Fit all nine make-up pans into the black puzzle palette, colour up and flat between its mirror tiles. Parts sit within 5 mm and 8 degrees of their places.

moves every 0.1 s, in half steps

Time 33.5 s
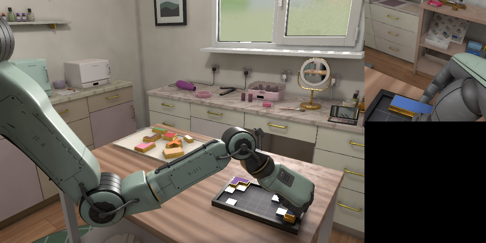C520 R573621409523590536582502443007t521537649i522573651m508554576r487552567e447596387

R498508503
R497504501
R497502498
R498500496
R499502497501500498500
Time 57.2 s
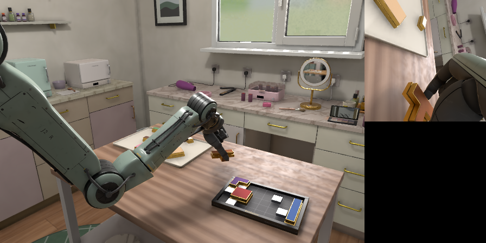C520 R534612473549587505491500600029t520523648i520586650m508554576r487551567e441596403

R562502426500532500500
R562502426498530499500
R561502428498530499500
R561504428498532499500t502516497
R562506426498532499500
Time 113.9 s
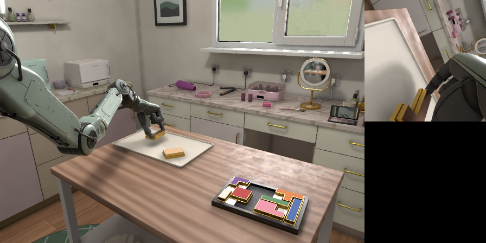C520 R466617542541588477549499587049t519510649i519601650m508555575r487552568e411584446

R556486417
R558492414498502499500
R557494413
R557494413
R557496413497502501500
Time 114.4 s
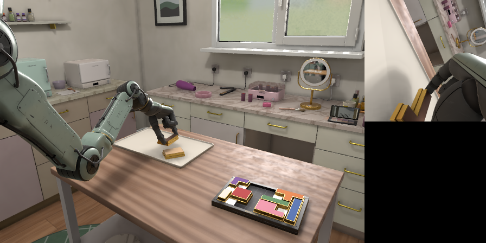C520 R484613515541588477550499587049t519510649i519601650m508555575r487552568e417595430

R557500413
R558500414
R558500414498502499500
R557500413
R556502414
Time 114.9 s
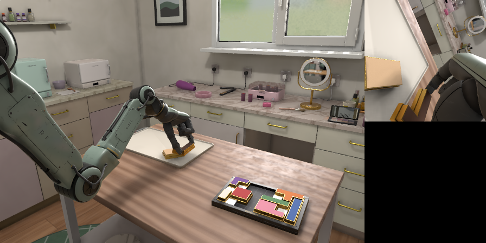C520 R500612491541588477551499586049t519510649i519601650m508555575r487552568e421601415

R556502414
R557502413498502499500
R557502413
R557504416
R556504414
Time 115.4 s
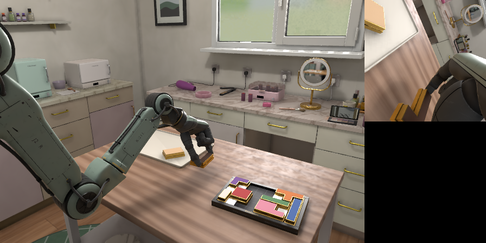C520 R517613467541588476551500586049t519510649i519601650m508555575r487552568e424605403

R556504414500502500500
R556506414
R556508414498502499500
R556508414
R556508414
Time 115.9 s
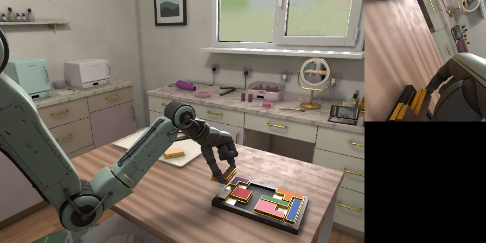C520 R533614442541588476552499585049t519510649i519601650m508555575r487552568e428606395

R553508418
R548510426
R540510438500502500500
R533512452
R521512469
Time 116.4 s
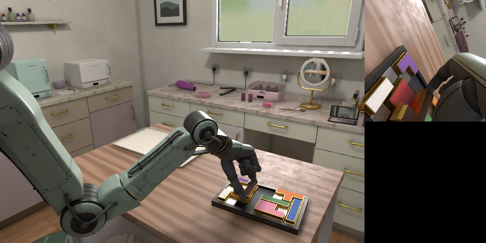C520 R545616425540589476552499585049t519510649i519601650m508555575r487552568e433605389

R511510481
R503508492
hold
R498502503498500499500
hold
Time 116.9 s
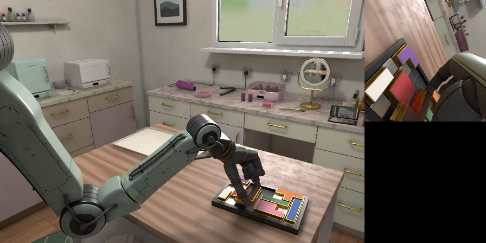C520 R547618422540588476553499585049t519510649i519601650m508555575r487552568e434605388

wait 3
R496500502
hold
R498500503
hold
hold
R498504503502502501500
R498506503503502502500
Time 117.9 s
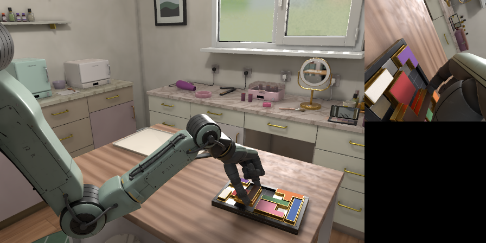C520 R547618423540589476553499585049t519510649i519601650m508555575r487552568e434605388

R499512502505500503500
R498518499505500503500
R497518501503500502500
R497514501502500501500
R497508501
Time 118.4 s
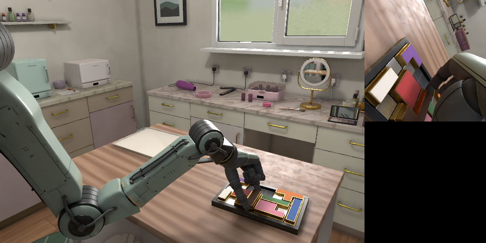C520 R547621422537590479554497584049t519510649i519601650m508555575r487552568e433605387

R497504501
R498502499
R499502497
R497504501497500498500
R495506504494500498500
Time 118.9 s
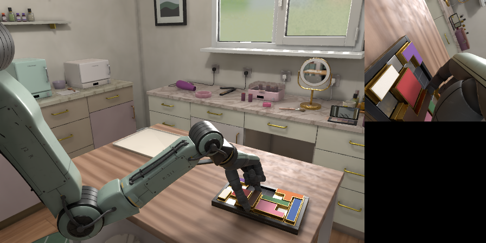C520 R547622422538590478553498584049t519510649i519602650m508555575r487552568e433605387

R495508504492500497500
R497508505492500497500t500512500i501487500
Rt500504500i500496500
R496502502498500499500t500499500i500501500
hold
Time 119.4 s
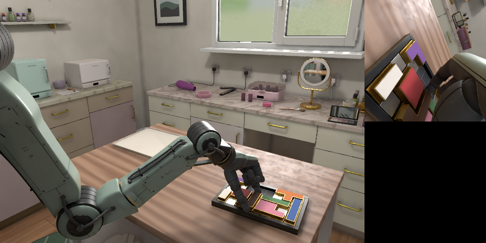C520 R547623422540588474554500584051t519509649i519604650m508555575r487552568e432605387

Rt500499500
Rt500499500i501500500
Rt500497500i500502500
Rt500496500i500505500m500499504r500498503
Ri500504500m500499507r500499506
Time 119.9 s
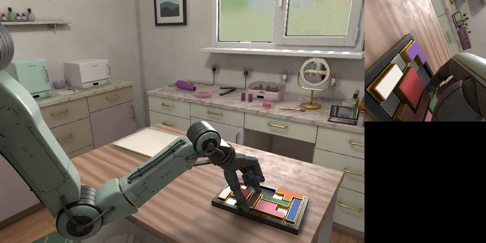C520 R547623422540588474554500584055t519506649i519606650m508554576r487551568e432606387

Ri500502500m500500507r500499506
Rm499500507r500499507
Rm499499506r500498505
Rm500499505r500498504
Rm500499504r500499502
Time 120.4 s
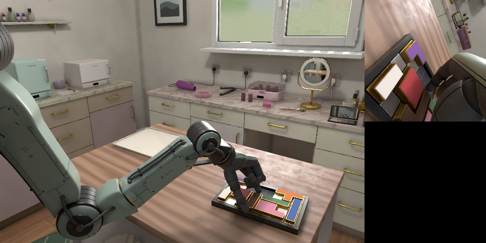C520 R547623422540588474554500584057t519504649i519608650m508553587r487549578e432606387

Ri500499500r500500502
R498500503
R498490503
R494478506
R485464519509504501500
R473456533521508502500i500501500
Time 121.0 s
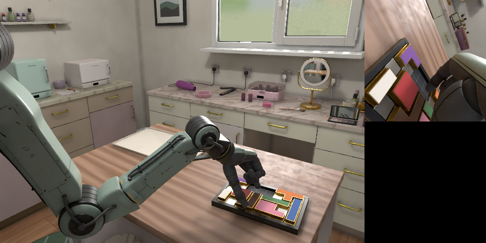C520 R546618423539589476555498584057t519504649i519608650m508552590r487549580e433605388

R463460545528510502500
R457468553530512501500
R452474560532512502500
R450478563534512504500
R446484565534512504500
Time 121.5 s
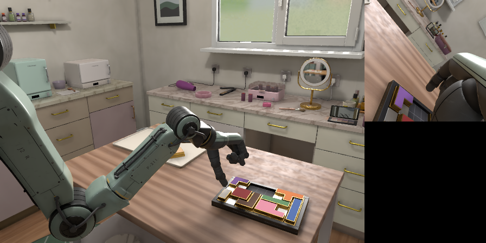C520 R534608438535593499564476573057t519504649i519608650m508552590r487549580e426607388

R443486570533510505500
R440488575532510507500
R439492579529510510500
R438496581524510514500
R439500582522510517500
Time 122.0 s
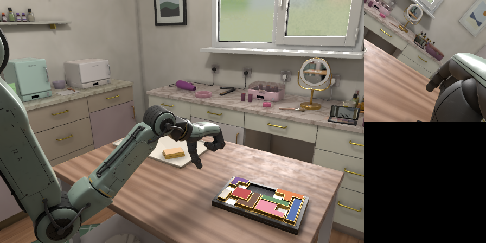C520 R518605459529593522574464557057t519504649i519608650m508552590r487549580e416609388

R439504582520510523500
R441508581518510527500
R446512577514510529500
R449516572513510531500
R452516567512512532500
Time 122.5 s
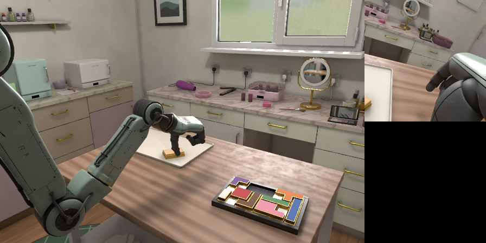C520 R502607480508593535587476544057t519504649i519608650m508552590r487549580e416608394

R456518562510512531500
R460520555510510528500
R467522548509508526500
R474520538508508520500
R479518527506508516500
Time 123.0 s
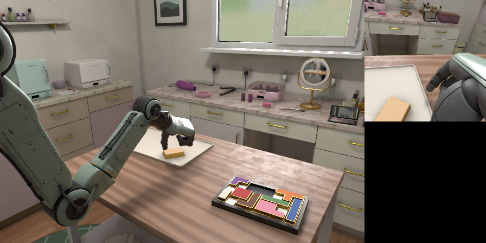C520 R491611494489589544594496533057t519504649i519608650m508552590r487549580e418607400

R485518519503504509500
R489516512502502504500
R494510506501500503500
hold
hold
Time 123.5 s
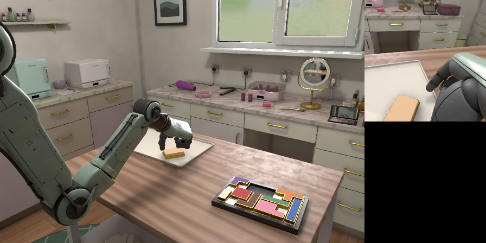C520 R489614496485588545595500531057t519504649i519608650m508552590r487549580e418607400

hold
R495506511
R492510519
R491520530
R489530538
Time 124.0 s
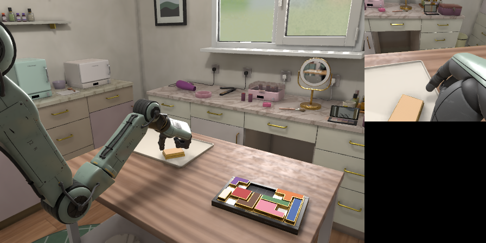C520 R489615499485588546595500531057t519504649i519608650m508552590r487549580e418607402

R490538529
R494542515t500501500i500499500
R496536507
R496522502
R497512501i500499500
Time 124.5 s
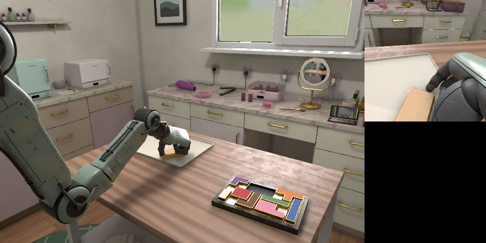C520 R487624504485588545595501531056t519505649i519608650m508552590r487549580e417607401

hold
hold
Rt500502500i500497500
Rt500505500i500494500
Rt500509500i500494500
Rt500505500i500494500
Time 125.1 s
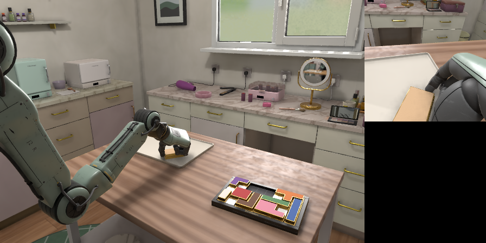C520 R487624504485588545595500531050t519509649i519603650m508552590r487549580e417607401

Rt500502500
Rt500508500i501490500m500500497r500500497
Rt501515500i502485500m500499496r500500496
Rt501516500i502484500
Rt501518499i501483499m500500496r500500497
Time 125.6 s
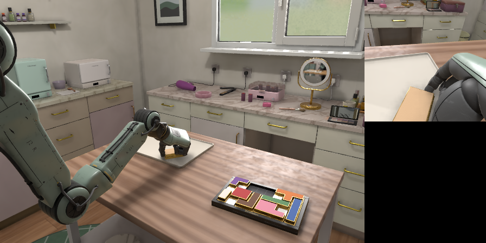C520 R487624504485588545595500531048t520509649i520601650m508551586r487549576e417607401

Rm500500496r500500497
Rm500500496r500500497
Rt501517499m500500496r500500497
Rm501500496r500501497
hold
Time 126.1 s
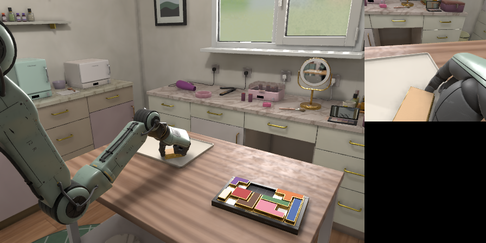C520 R487624504485588545595500531048t520509649i519601650m508552579r487549571e417607401

Rm500501497r500501497
hold
R498504503
Rt500517499m500502499r500501498
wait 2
R496494502
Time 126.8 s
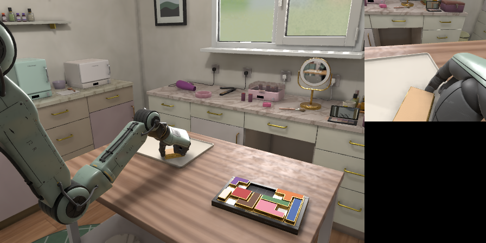C520 R487624504485588545595500531049t519509649i519601650m508554576r487551567e417607401

R498480499
R513466485500506500500
R530460467500512500500
R548468448500518500500
R558478436498524499500
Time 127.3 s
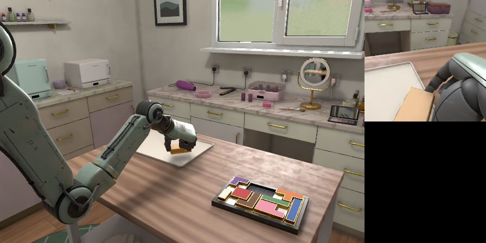C520 R496615495490588547598500521049t519509649i519601650m508554576r487551567e419607401

R563486429498526499500
R564490427500526500500
R564494427500526500500
R563496429498526499500
R563500429498526499500
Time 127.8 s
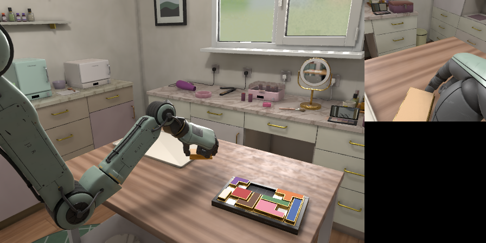C520 R515612474502588548600500496049t519509649i519601650m508554576r487551567e421607397

R564500430498526499500
R565502428498526499500
R565502428498526499500
R564504430498526499500
R563506429500526500500
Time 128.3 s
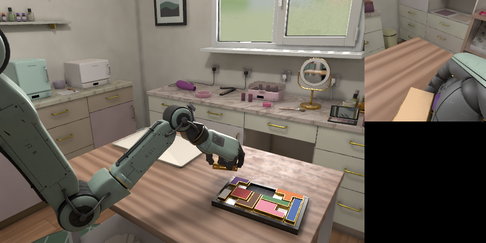C520 R534613454513588546596500472049t519509649i519601650m508554576r487551567e427606395

R563508429498526499500
R562508433498526499500
R556510439498524499500
R549512446498522499500
R538512458498518499500
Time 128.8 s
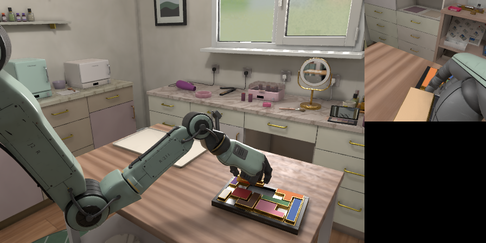C520 R551615437523588542588500452049t519509649i519601650m508554576r487551567e433604393

R529512469498512499500
R518512481500508500500
R508512491
R501506498498502499500
hold
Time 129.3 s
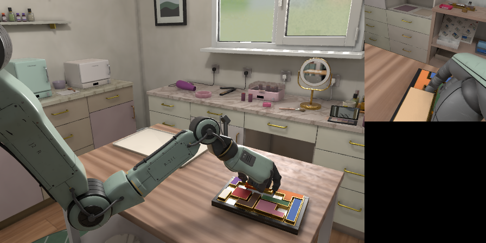C520 R555617432525588541585500447049t519509649i519601650m508554576r487551567e435604392

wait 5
R498500503
hold
hold
hold
R498504503503500499500
R498510503503502499500
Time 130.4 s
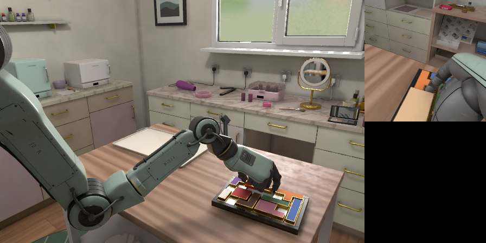C520 R555617433525587541585501447049t519509649i519601650m508554576r487551567e435604393

R498516503501502503500
R498518503498500503500
R498516503498500503500
R498512503
R498506503499500502500
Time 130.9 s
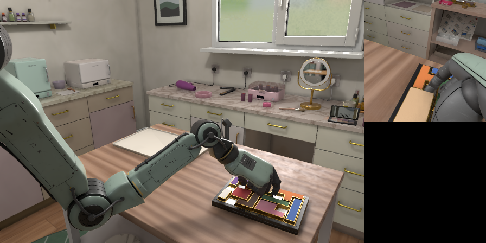C520 R555621433523588541584502446049t519509649i519601650m508554576r487551567e435604393

R499504502
R501502503
R501502503
R499504502502500497500
R497506501502500494500
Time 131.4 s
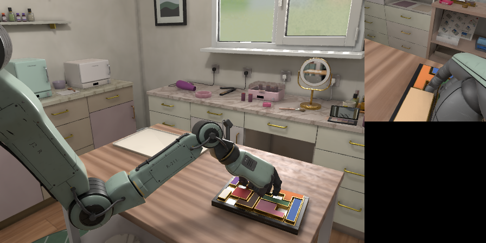C520 R556622433524588541584502446050t519509649i519601650m508554576r487551567e435603393

R494506501502500494500
R496506502502500494500t501513500i502488500r500501500
Rt500504500i500496500r500501500
Rt500499500i500501500r500499500
Rr500499500
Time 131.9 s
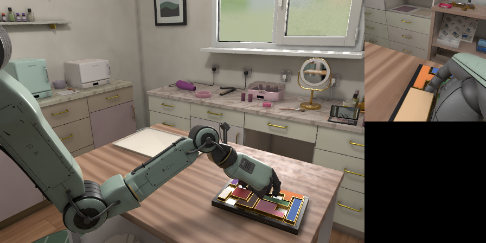C520 R556623433527586542584500446051t519508649i519602650m508554576r487551567e433605392

Ri500501500
Rt500499500i500501500
Rt500497500i500503500
Rt500495500i500506500m500499504r500499504
Ri500504500m500498508r500499506
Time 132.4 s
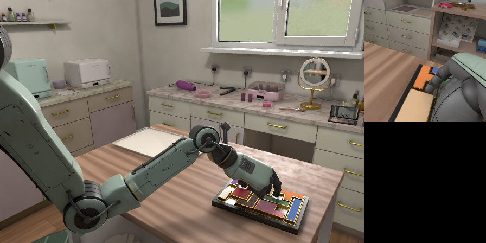C520 R556623433527587542584500446056t520505649i519606650m508554577r487550568e433605392

Rm500498509r500498509
Rm500500507r500499507
R496502502m500500505r500499505
Rr500500503
Rt500501500m500500503r500500502
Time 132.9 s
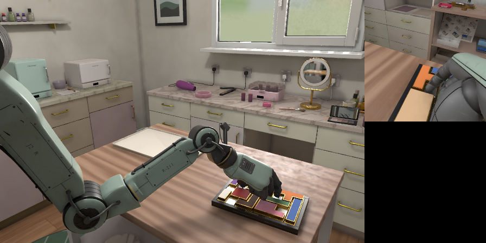C520 R556623433527587542584500446059t520502649i519608650m508552588r487548579e433605392

Rt500503500i501498500m500500501
R498500503t500507500i501494500m500500498r500500499
R498492503t500511500i501490500m500499496r500500496
R496480502t500498500i500504500m500500501r500500501
R488460499t500491500i500511500r500500502
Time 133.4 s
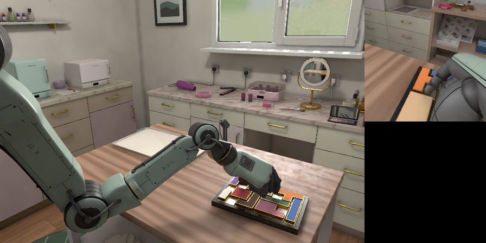C520 R555619432527587542584500446052t520507649i520605650m508552588r487548578e433604392

R479442495t499486500i499515500
R462434489t500488500i500512500
R448436484t500490499i500508499
R446444483i500505499
R451452486
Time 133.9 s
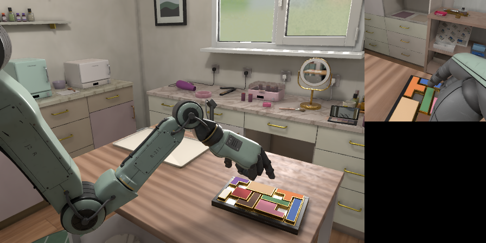C520 R546603428528586542584500446077t520491648i519621649m508552590r487548580e432605391

R462464491
R473472494
R484480499
R492486502
R495494504
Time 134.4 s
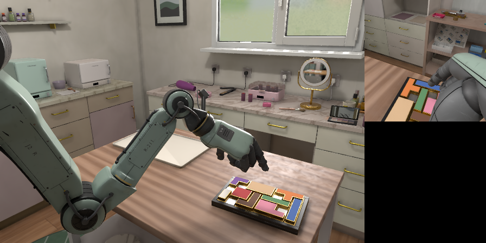C520 R540595426527586542584500446079t520490648i519623649m508552590r487548580e432605391

hold
hold
hold
hold
hold
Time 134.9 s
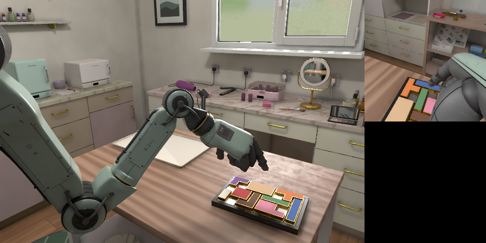C520 R539595426527587542584500446079t520490648i519623649m508552590r487548580e432605392

hold
hold
hold
hold
hold
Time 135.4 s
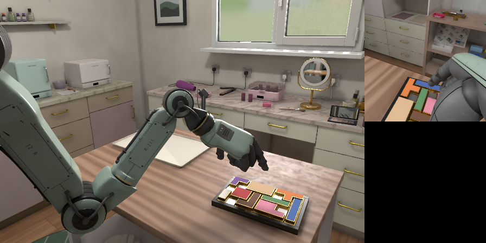C520 R539595426527587542584500446079t520490648i519623649m508552590r487548580e432605392

done
